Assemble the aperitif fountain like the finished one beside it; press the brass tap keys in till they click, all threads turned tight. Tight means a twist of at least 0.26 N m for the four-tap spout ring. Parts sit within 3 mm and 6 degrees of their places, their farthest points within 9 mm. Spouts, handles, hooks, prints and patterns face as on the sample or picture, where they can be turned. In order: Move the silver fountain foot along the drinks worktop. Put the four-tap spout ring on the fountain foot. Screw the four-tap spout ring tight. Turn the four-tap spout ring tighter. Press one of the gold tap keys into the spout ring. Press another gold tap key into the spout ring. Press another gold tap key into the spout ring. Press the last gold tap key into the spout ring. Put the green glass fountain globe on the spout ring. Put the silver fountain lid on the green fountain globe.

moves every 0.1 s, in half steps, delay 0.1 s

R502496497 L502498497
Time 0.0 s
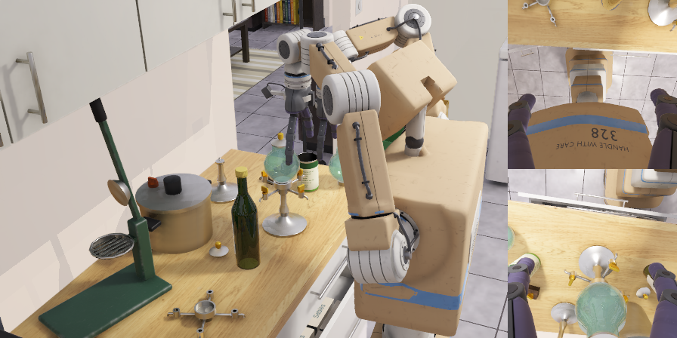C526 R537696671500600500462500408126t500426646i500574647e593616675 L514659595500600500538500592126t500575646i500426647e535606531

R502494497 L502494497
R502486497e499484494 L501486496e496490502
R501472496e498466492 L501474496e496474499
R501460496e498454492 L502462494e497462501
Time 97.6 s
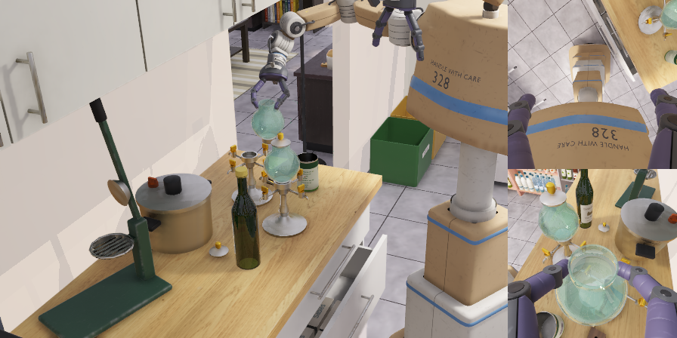C526 R492686727472557423406499533045t500470645i500531646e568627779 L575615627500600500447500585126t500575646i500426647e640562605

R443514489488524504500
R468524493492516504500
R489528495495508504500
R501520498499504502500
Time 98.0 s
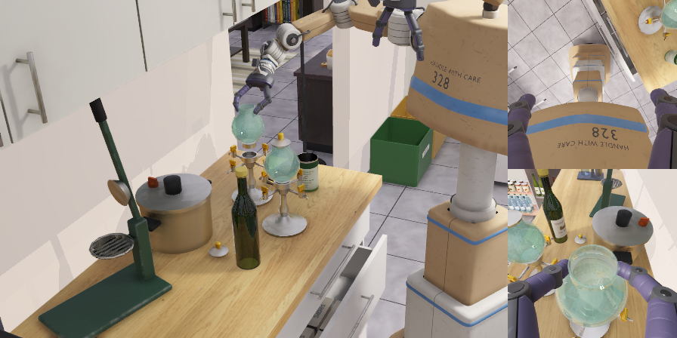C526 R480689725460551423411500546045t500470645i500531646e564629777 L575615627500600500447500585126t500575646i500426647e640562605

hold
hold
hold
hold
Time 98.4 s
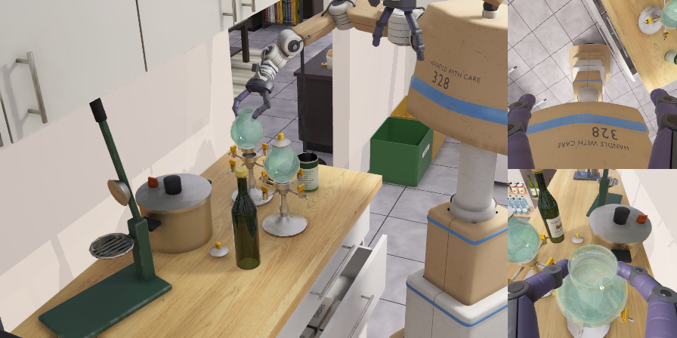C526 R480692725459550424412500547045t500470645i500531646e564629777 L575615627500600500447500585126t500575646i500426647e640562605

hold
hold
R504494501
hold
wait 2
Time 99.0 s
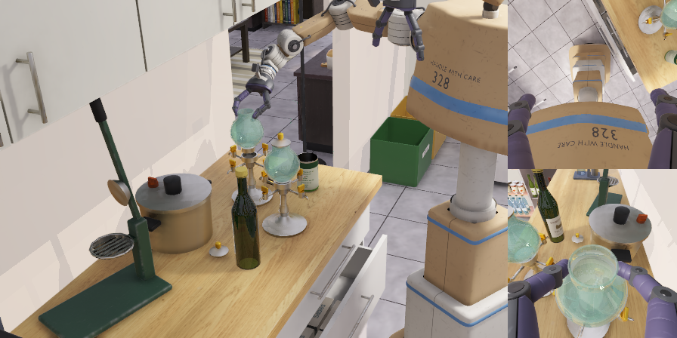C526 R480692725459550424412500547045t500470645i500531646e564629777 L575615627500600500447500585126t500575646i500426647e640562605

R506502499
R507510500
R507512500
R504510501
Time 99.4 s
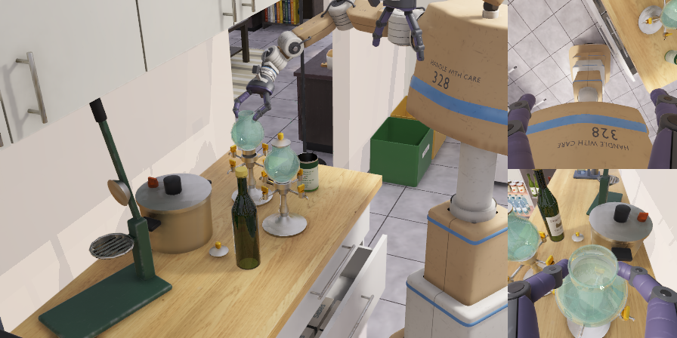C526 R480694725459550424412500547045t500470645i500531646e563630776 L575615627500600500447500585126t500575646i500426647e640562605

R506510499
R506510499
hold
hold
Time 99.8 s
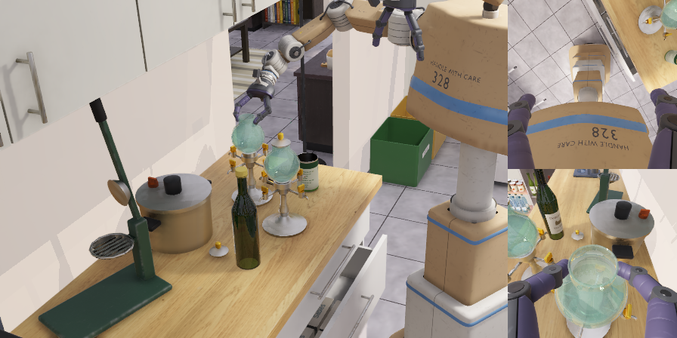C526 R481697725459550424412500547045t500470645i500531646e562630776 L575615627500600500447500585126t500575646i500426647e640562605

hold
hold
hold
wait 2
R506496499
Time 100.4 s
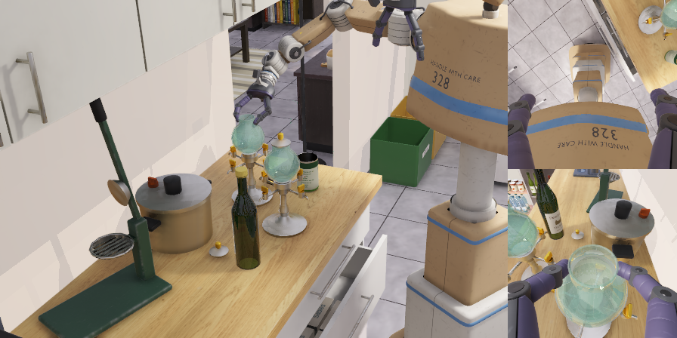C526 R481697725459550424412500547045t500470645i500531646e562630776 L575615627500600500447500585126t500575646i500426647e640562605

R506500499
R504504498
R504504498t500525492i500463486
Rt500509498i500487497
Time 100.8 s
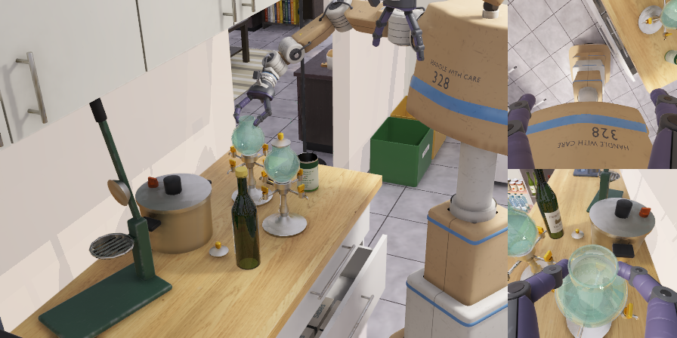C526 R481698725459550424412500547045t500469645i500531646e561630775 L575615627500600500447500585126t500575646i500426647e640562605

Rt500499500i500501500
Rt500497500i500503500
Rt500495500i500504500
R504494501t500491500i500508500
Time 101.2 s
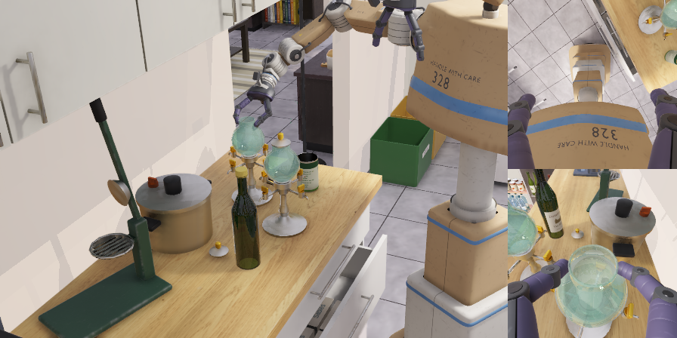C526 R481698725459550424412500547052t500466646i500534646e561630775 L575615627500600500447500585126t500575646i500426647e640562605

R504494501t500493500i500506500
hold
R504490498t500499500
R504468498
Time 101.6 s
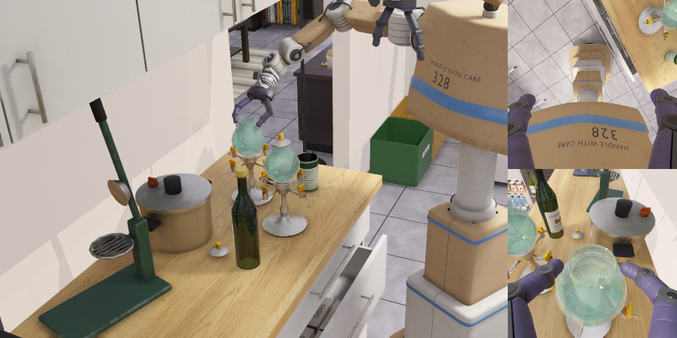C526 R481698725459550424412500547064t500459646i500540646e562630775 L575615627500600500447500585126t500575646i500426647e640562605

R505440496498504496500t500506500i500494500
R508424484489516483500t500512500i500488500
R513422470481528471500t500512500i500488500
R513436466479528470500t500512500i500488500e524510511
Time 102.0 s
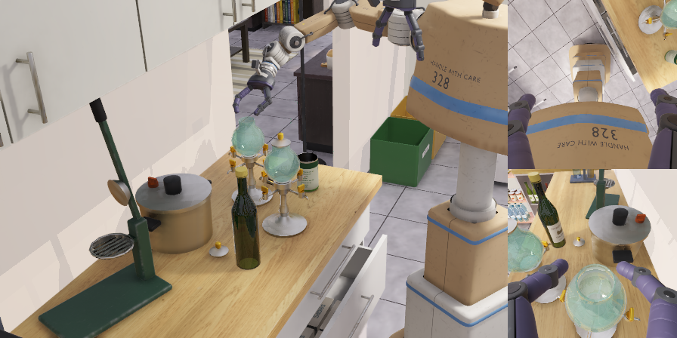C526 R481685722456550425418513556046t500469646i500531646e568629779 L575615627500600500447500585126t500575646i500426647e640562605

R511454469485522476500t500503499i500495499e513526506
R506476480492512487500t500513496i500480494e504524501
Rt500503499i500496499
Rt500513496i500482494
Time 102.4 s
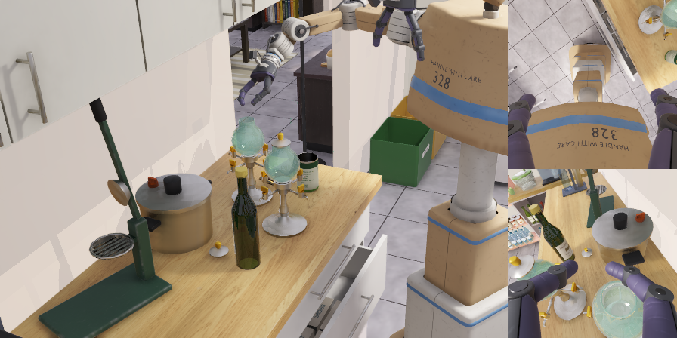C526 R482679718454549426427526563020t500480643i500516643e571633780 L575615627500600500447500585126t500575646i500426647e640562606

Rt500497502i500506503
Rt500504500i500492499
Rt500494503i500510504
Rt500496502 B501500501
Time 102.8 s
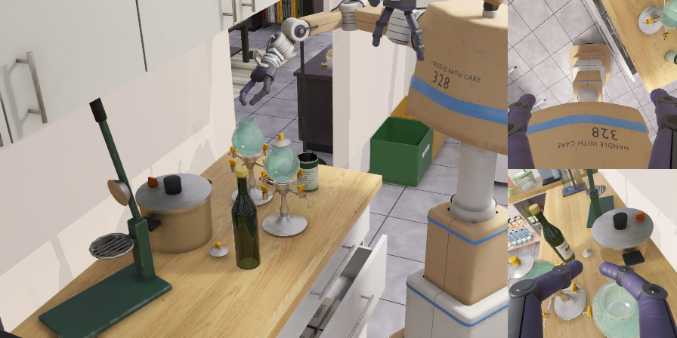C526 R482679718454549426427526563016t500482644i500514644e571633780 L575615627500600500447500585126t500575646i500426647e640562605

B505502504
B511504508
B517506512
B523508516
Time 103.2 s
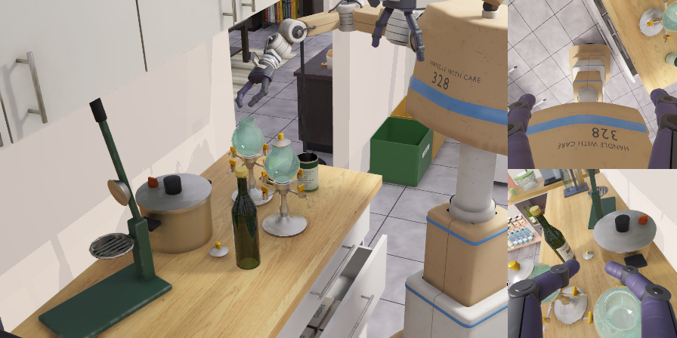C526 R479679712456549425425526561028t500477646i500522646e566633775 L573614623500600500445500584126t500575646i500426647e638562602

B529510520
R501496496 B533511523
B537513526
B541515530
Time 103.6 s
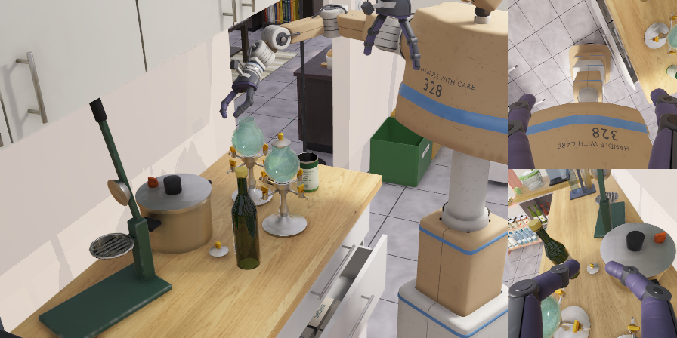C526 R466679690461549422422526556028t500477646i500522646e549633758 L566615607500600500440500580126t500575646i500426647e633562591

B543516532
B546516534
B548517535
B550518536
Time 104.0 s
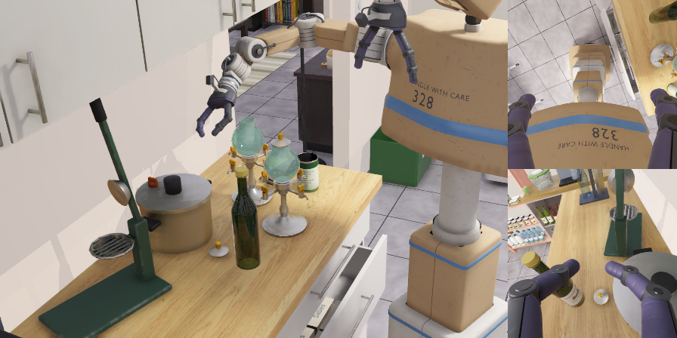C526 R452679657468549419416526548028t500477646i500522646e528633733 L559615584500600500432500574126t500575646i500426647e627562575

B550518536
B550518535
B548517534
B546517533
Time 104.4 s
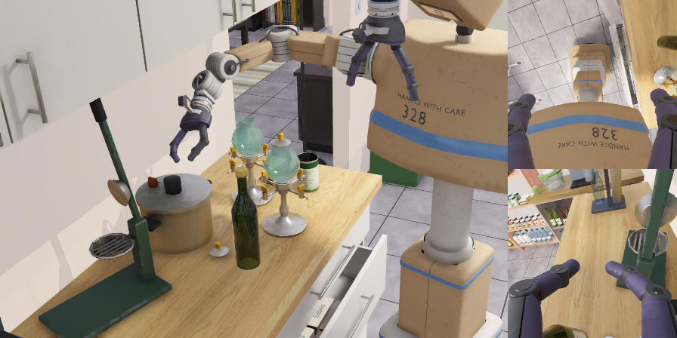C526 R439679620477549416412526540028t500477646i500522646e507633704 L554615559500600500425500566126t500575646i500426647e622562556

B543516531
B541515529
B535512526
B530510522
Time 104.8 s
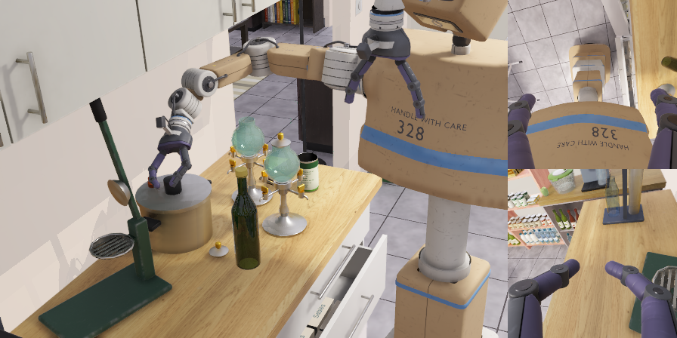C526 R432679589484550415409526532028t500477646i500522646e493633679 L551615537500600500420500560126t500575646i500426647e620562541

B526509519
B521507515
B515505511
B509503506
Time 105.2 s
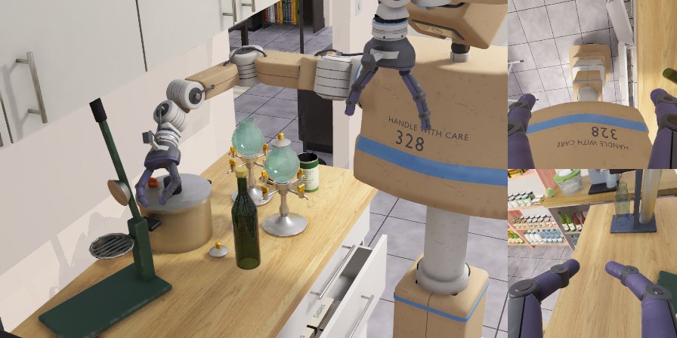C526 R430679572488549414408526528028t500477646i500522646e486633665 L551615526500600500417500556126t500575646i500426647e619562533

hold
hold
hold
hold
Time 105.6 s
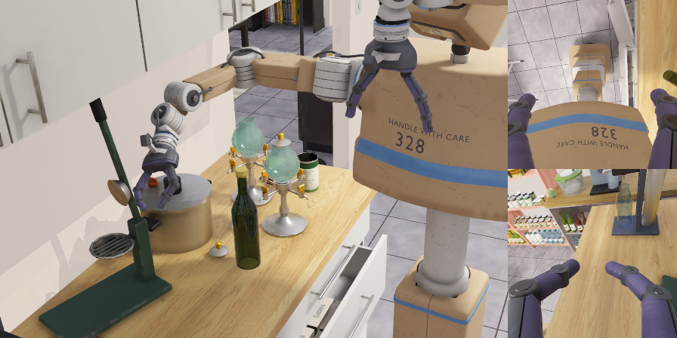C526 R430679571488549414407526528028t500477646i500522646e486633663 L551614526500600500417500556126t500575646i500426647e619562532

hold
hold
hold
hold
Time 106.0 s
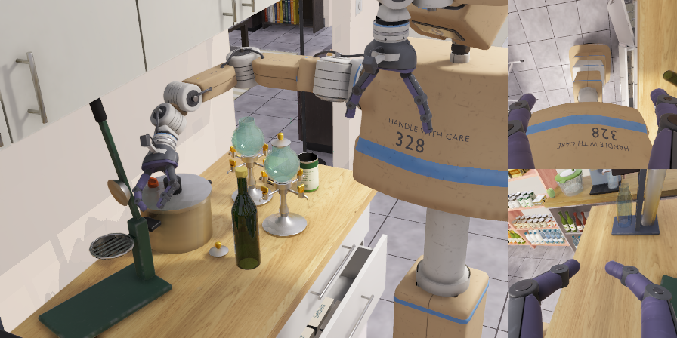C526 R429679570488549414407526528028t500477646i500522646e485633663 L551615525500600500417500556126t500575646i500426647e619562532

R499512531516484520500
R490528558532468538500
R488542576543456548500
R492550581546448550500
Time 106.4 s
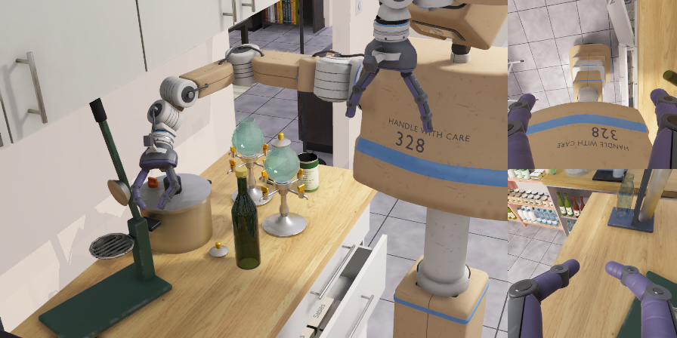C526 R427685581491562422401501512028t500477646i500522646e484629662 L551615526500600500417500556126t500575646i500426647e619562532

R499556581547440548500
R505560575545436544500
R512566573543432540500
R517568569542430535500
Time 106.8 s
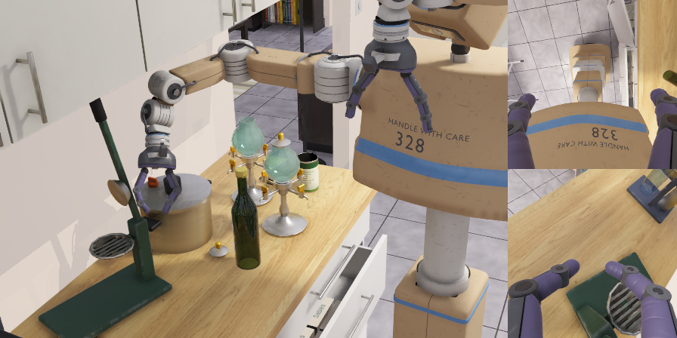C526 R427699597498582442411473464028t500477646i500522646e480626657 L551615525500600500417500556126t500575646i500426647e619562532

R524572566542424530500
R529574562541422525500
R533576555537422520500
R536576550534420513500
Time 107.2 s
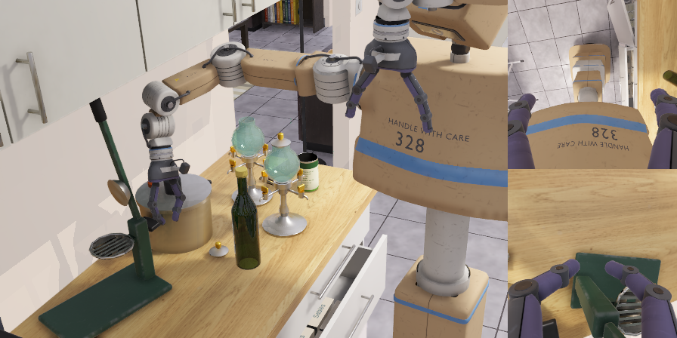C526 R432715611506595469451476416028t500477646i500522646e476627651 L551615525500600500417500556126t500575646i500426647e619562532

R540576548533418508500
R545578549532416502500
R545578549529416495500
R546576550528414490500e478532440
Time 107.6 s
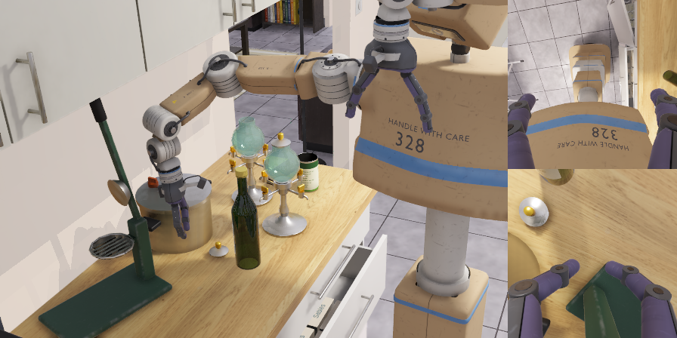C526 R440732622515599497507496400028t500477646i500522646e471632642 L551615525500600500417500556126t500575646i500426647e619562532

R547568555526416486500
R549556561523416479500
R555534572523420472500
R556512575520424470500
